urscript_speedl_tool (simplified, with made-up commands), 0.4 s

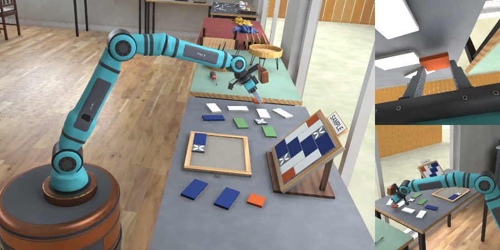R 398 659 1709, 63 78 3, -6 0 100, 48. Camera 710, 2 44 90, 100 -6 0

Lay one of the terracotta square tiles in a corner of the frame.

speedl(in_tool([0.047, -0.209, -0.087, 0.05, 0.00, 0.07]), a=5)
rq_move(164)
